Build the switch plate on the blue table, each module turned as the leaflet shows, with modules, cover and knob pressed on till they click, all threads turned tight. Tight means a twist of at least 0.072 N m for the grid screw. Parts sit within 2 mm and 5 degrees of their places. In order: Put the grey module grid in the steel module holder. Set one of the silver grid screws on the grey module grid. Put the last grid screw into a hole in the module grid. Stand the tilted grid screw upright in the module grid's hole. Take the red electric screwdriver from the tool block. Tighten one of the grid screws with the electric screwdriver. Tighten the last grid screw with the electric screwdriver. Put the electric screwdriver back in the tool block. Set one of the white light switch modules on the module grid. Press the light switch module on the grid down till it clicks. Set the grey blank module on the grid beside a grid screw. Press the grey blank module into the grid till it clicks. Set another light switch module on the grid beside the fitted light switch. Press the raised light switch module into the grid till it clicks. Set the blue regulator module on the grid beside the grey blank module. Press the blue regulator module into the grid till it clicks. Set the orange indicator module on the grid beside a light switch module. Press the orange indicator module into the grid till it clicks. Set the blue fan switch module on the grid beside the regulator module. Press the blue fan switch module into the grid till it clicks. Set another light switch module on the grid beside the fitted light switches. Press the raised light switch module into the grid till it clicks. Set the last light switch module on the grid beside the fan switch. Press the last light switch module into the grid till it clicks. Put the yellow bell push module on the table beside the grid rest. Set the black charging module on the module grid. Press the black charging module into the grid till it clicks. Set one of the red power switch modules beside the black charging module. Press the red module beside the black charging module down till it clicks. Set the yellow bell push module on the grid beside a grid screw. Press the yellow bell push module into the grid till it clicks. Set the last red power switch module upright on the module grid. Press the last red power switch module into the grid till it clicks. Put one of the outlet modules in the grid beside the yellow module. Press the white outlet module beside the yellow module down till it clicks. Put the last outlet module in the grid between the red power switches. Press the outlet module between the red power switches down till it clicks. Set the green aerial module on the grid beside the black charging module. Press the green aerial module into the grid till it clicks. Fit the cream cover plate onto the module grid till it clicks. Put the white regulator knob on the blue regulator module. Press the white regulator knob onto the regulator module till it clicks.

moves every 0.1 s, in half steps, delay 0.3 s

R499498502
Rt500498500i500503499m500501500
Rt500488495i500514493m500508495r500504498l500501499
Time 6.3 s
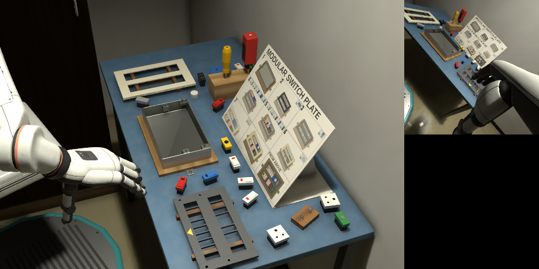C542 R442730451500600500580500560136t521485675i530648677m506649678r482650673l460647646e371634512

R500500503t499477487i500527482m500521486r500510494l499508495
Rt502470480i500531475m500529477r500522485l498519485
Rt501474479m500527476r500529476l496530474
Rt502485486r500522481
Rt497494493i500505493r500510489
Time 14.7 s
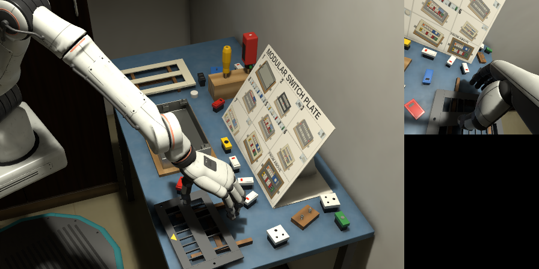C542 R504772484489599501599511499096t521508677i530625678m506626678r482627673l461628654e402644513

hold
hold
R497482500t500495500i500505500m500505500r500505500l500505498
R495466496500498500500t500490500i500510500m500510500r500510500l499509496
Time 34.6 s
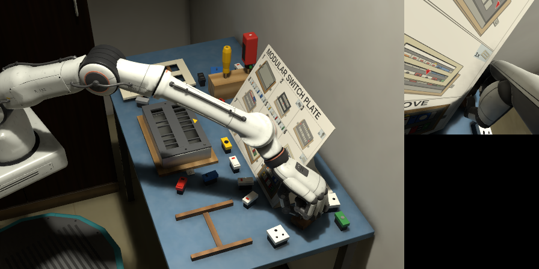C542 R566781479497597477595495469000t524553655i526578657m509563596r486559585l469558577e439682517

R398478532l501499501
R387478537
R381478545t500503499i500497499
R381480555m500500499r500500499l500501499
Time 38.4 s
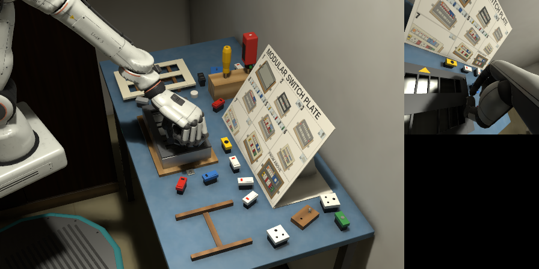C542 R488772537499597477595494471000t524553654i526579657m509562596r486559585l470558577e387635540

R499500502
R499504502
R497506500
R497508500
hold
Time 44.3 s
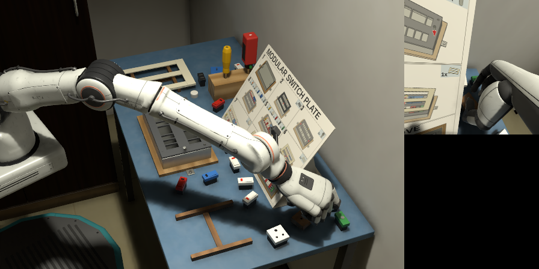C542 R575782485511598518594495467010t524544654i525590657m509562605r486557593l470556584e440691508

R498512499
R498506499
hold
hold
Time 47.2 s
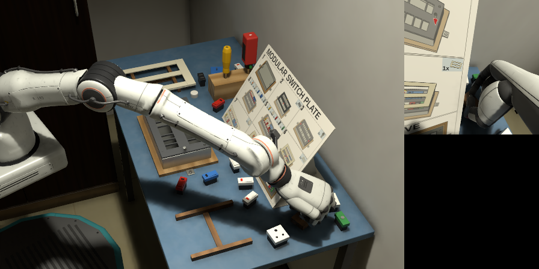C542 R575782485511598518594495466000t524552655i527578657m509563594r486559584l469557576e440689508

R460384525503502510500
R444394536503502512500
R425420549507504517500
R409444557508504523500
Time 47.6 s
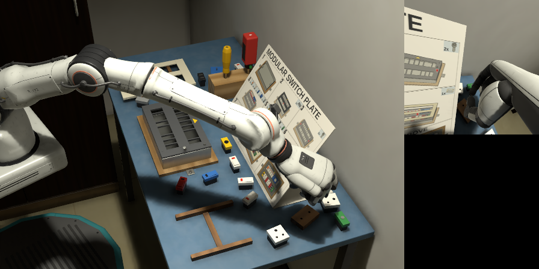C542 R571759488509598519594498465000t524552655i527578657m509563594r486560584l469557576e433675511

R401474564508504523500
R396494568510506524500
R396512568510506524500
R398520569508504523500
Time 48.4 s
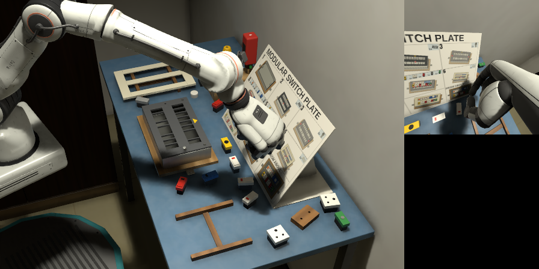C542 R531746514486595530587526459000t524552655i527578657m509563594r486560584l469557576e410647524

R411522591500504503500
R415522594498506499500
R418520596496506495500
R424520598493504493500
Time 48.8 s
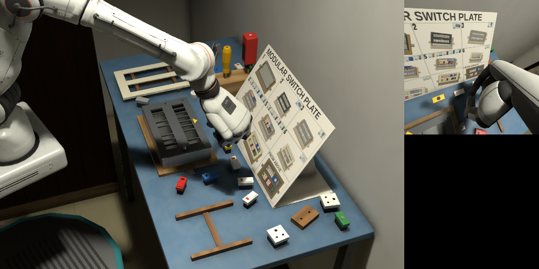C542 R512751532483593533584531456000t524552655i527578657m509563594r486560584l469557576e396638531

R432518594493504490500
R441518588494504488500
R446516582494504488500
R447516583492506487500
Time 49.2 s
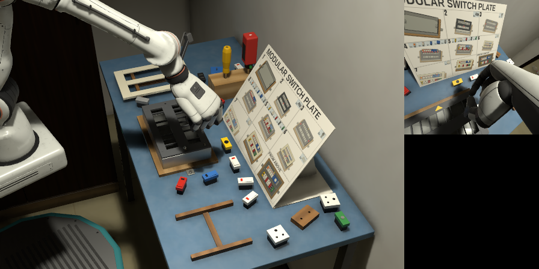C542 R495756553490595529584524451000t524552655i527578657m509563594r486560584l469557576e381633536

R445516586492506487500
R444518590492504487500
R443526592491504486500
R443534592491506486500
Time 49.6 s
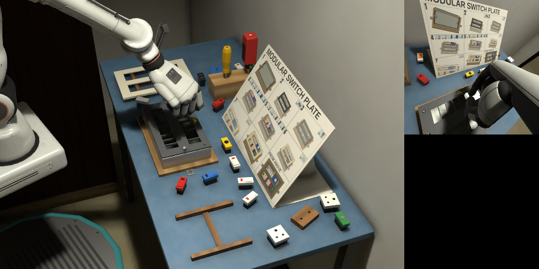C542 R483759571502597523584511446000t524552655i527578657m509563594r486560584l469557576e375632540

R457540570494504488500
R480540535
R493528510502500501500
R500510497502500501500
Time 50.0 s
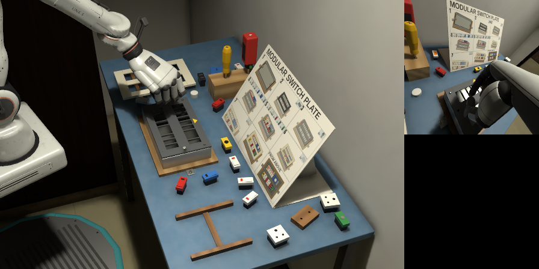C542 R472765591514598514582496443000t524552655i527578657m509563594r486560584l469557576e377634548

hold
R500498497
hold
R497500498493500503500
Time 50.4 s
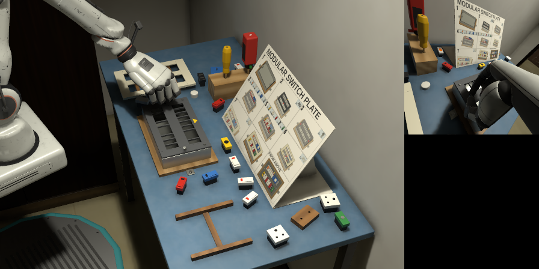C542 R470770593516598514582495443000t524552655i527578657m509563594r486560584l469557576e379635551

R495502496485500507500
R497504498486500505500
R498504499
R500504497
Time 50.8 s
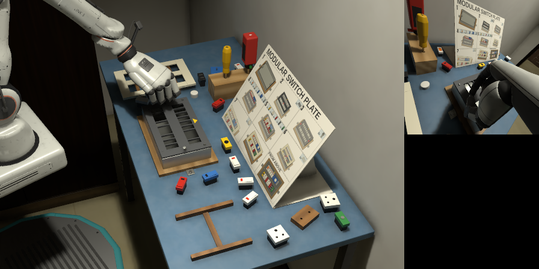C542 R470770593514598510582494443000t524552655i527578657m509563594r486560584l469557576e380635552

R501504498
R500504497
R500504497
R500504497
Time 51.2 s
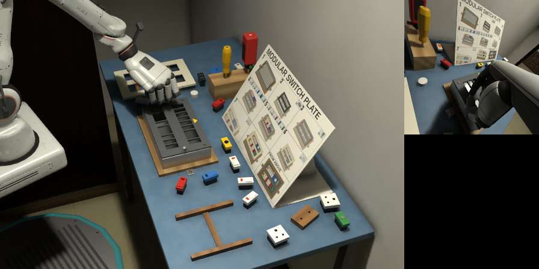C542 R470771592512599506582493443000t524552655i527578657m509563594r486560584l469557576e381636554

R500504497
hold
hold
hold
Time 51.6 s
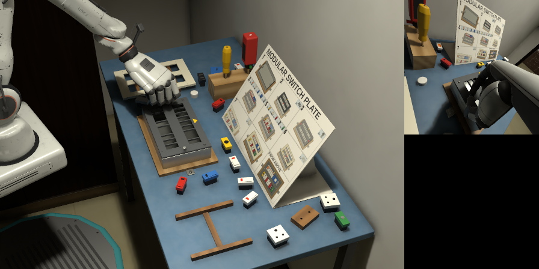C542 R470772592513599506582493443000t524552655i527578657m509563594r486560584l469557576e381636554

R501496498
R501492498t501504498
R498488499
R498488499
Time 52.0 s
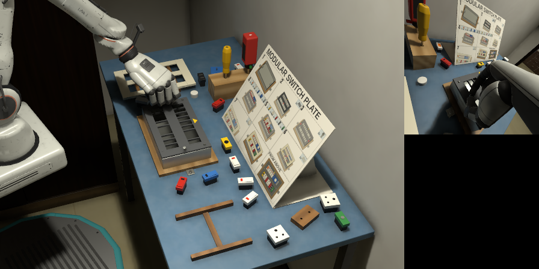C542 R470773592512599506582493443000t524552655i527578657m509563594r486560584l469557576e381636554

hold
hold
hold
hold
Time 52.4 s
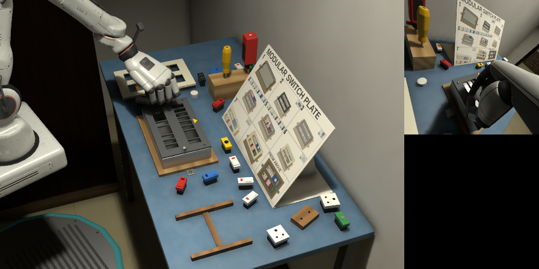C542 R470771592513599506582493443000t524553654i526578657m509563594r486560584l469557576e380635553

hold
R501498498
R502498497
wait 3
R497500500497500498500
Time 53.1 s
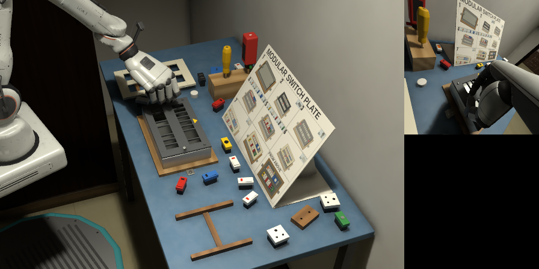C542 R470771592512599506582493443000t524553654i526578657m509563594r486560584l469557576e380635553

R496500502492500497500
R496502502
R498504499497500500500
R500506497
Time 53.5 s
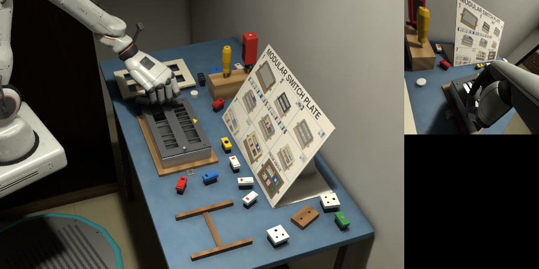C542 R470771592514599504582491443000t524553654i526578657m509563594r486560584l469557576e381636554

R501506498
R500504497
R500504497t501503499i500496498
hold
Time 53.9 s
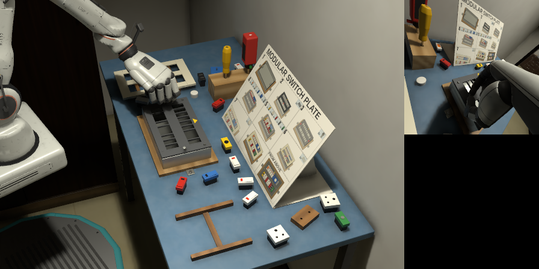C542 R470772592513599502582490444000t524553654i526578657m509563594r486560584l469557576e382636555

R500502497
R500502497
hold
hold
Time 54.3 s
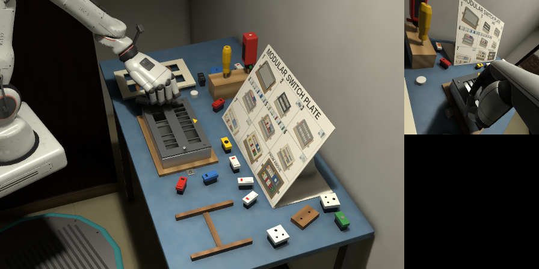C542 R470773592513599502582490444000t525553654i526578657m509563594r486560584l469557576e382636555

Rt499501500l501500500
Rt499501500i500498499
hold
Rt500502499
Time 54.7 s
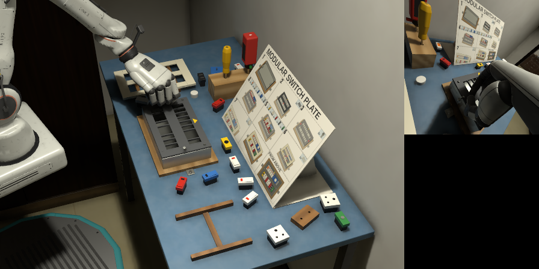C542 R470773592513599502582490443000t525555654i527575656m509563594r486560584l469557576e382636555

hold
hold
Rt500501500i500499500r500500501
Rm500500501r500499501l500500501
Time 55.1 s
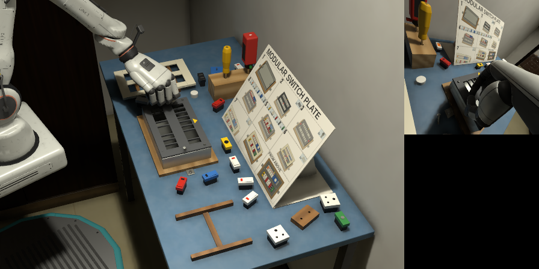C542 R470773592513599502582490443000t525556653i527574656m509563594r486560584l470558576e382636555

Rm500499502r500499502
Rt500499500i500501500l501500502
Rt500491502i499509500m500500503r500499503l501499503
Rt499483503i498519500m500501506r500499507l501498506
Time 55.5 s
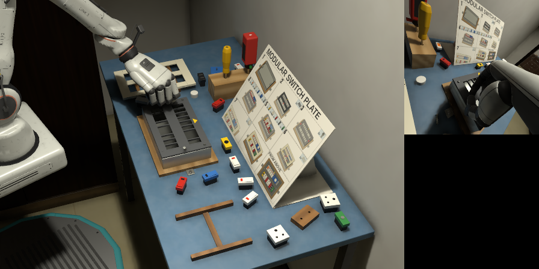C542 R470773592513599502582490443000t525556654i526575656m509562595r486559585l469557577e382636555

Rt499482501i497520500r500499507l500498506
Ri498514500m499501505r500499506l500499504
Rm499499505l500500502
Rt500498499
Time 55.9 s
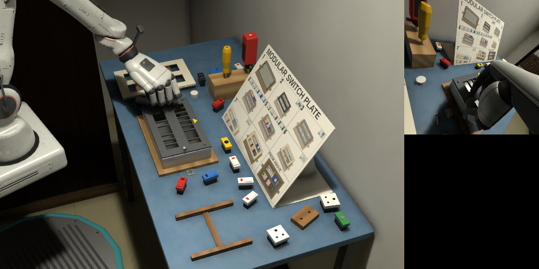C542 R470773592513599502582490443015t524541656i525592656m509563601r486557591l470555583e382636555

hold
hold
hold
hold
hold
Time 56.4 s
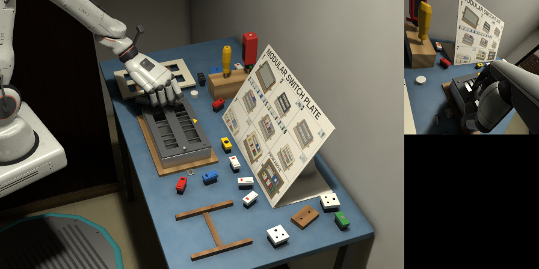C542 R470773592513599502582490443023t524535654i524598656m508562606r486557594l470555585e382636555

R498502499
R497504500
R497506500
R498506499
R500506497
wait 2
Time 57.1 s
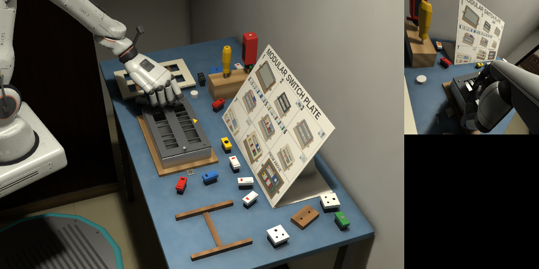C542 R470774592513599502582490443023t524535654i524598656m508562606r486557594l470555585e383637556

hold
Rt501507500i501495500
R500496500
Ri501495500
R498494499i500495500
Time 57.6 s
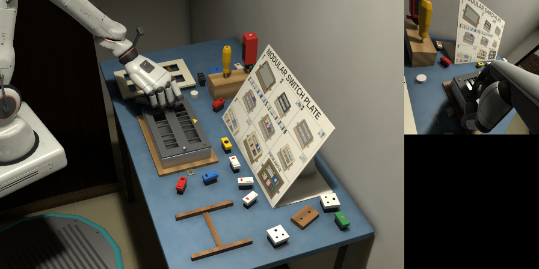C542 R470775592513599502582490443021t524537654i524597656m508562606r486557594l470555585e383637556

R498488499
R500480497
R500472497t500502500
R498470499t500499500i501497499m500500499r499500498l500500499
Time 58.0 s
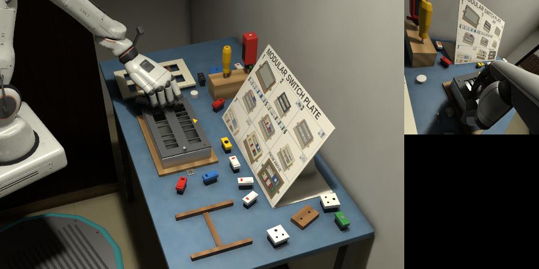C542 R470773592513599502582490443012t525543654i525591657m508561605r486557594l470555585e382637556

R498482499t500499500i500499500m500501500r499500500l501500500
Rt500499500i500498500
Rt500503499i500497499m500500498r500501498l501501498
R501498498t500501500i500499499m500500501r500501500l500500501
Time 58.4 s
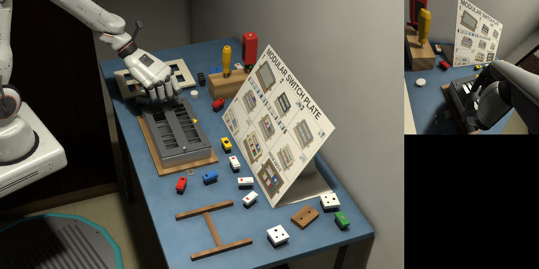C542 R470768592514599502582490444012t525542654i525589656m508561605r486557593l470555584e380635553

Rt500501500i500501500l500500501
Rt500496506i499508508m500501504r500500501
Rt500481518i497525520m499502527
Rt499464522i503544521m498530559
Rt499453515i506544512m497575566
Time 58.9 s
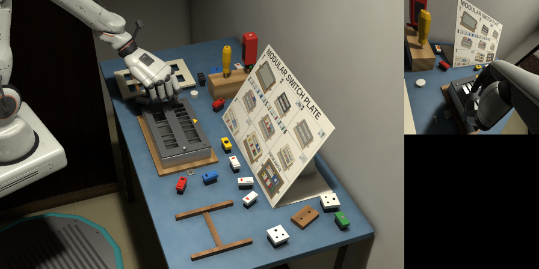C542 R470768592513599502582490444011t525544654i525589657m509561605r486558594l470556585e380635553

Rt498460504i506530501m500573543
Rt498477499i507514498m502548513
Ri505507498m503520500
Rt499497499m502514499
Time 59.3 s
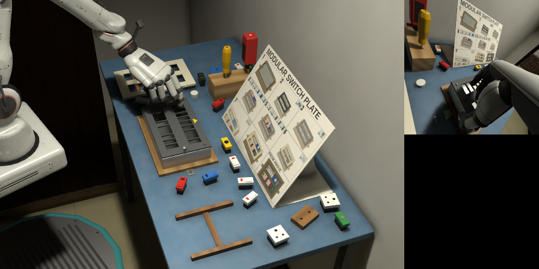C542 R470768592513599502582490444102t524501678i528638679m506610674r486557594l470556585e380635553

Ri501501500
Ri500498501m500505500
Ri500499501
Ri500501500
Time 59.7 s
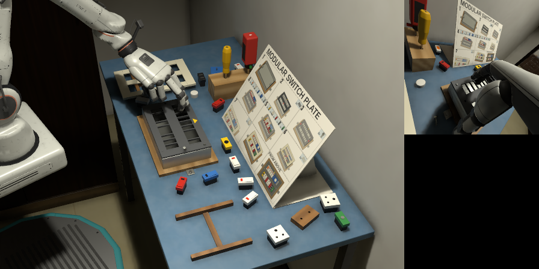C542 R470768592513599502582490444136t522485676i534648677m509646678r486557594l470556585e380635553

hold
hold
hold
R500480500t500509501i500493501m500495500
R506456502500498500500t500515501i500487501m500490500
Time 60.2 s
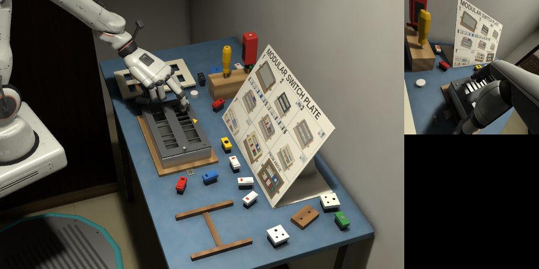C542 R470768592513599502582490443136t522484675i534649677m509649678r486557594l470556585e380635553

R527432514500490503500t500516501i500486501m500488500
R553416529499480504500t500513500i500489500m500488500
R575416540499474504500t500513500i500489500m500488500
R588420546499470504500t500515500i500489500m500488500
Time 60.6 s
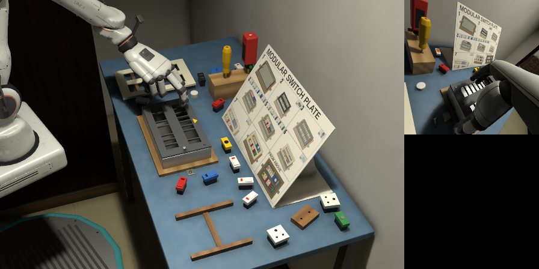C542 R472760593513599503584491446118t522498676i533636678m509640678r486557594l470556585e377634549

R592428547499468504500t500508500i500489500m500488500
R594428551499466502500t500505500i500489500m500488500
R594434551499466502500t500503500i500496500m500495500
R597438553499466502500i500496500m500495500
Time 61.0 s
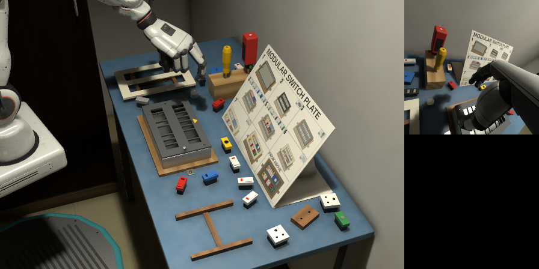C542 R490743603507600504594494466088t522514677i533622678m509625678r486557594l470556585e380635550

R602446554499466502500i500499500m500499500l500500499
R605452556499464502500t500504500i500497500m500497500r500500496l500500496
R596464552499466502500t499500500i500499500m500499500r500499500l501500500
R588472549500468500500t500504500i500498500m500497500r500500499l501500499
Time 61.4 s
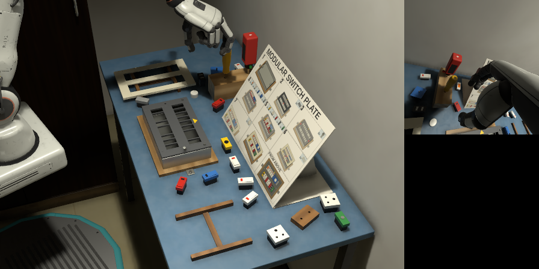C542 R512730615503600503600497492078t522517677i533616678m509617678r486557594l470556585e393640555

R580480543501472498500t500499500i500501500m500499500r500500502l501500502
R572488540501476498500l500500501
R563496536500478500500i500501500
R547508527501484498500r500500501
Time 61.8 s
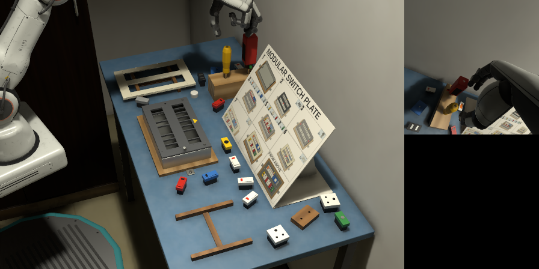C542 R531723626500600500599500516074t522520677i533614678m509615678r486557592l470556583e411653563

R528522516503490500500
R510522507
R503512502
hold
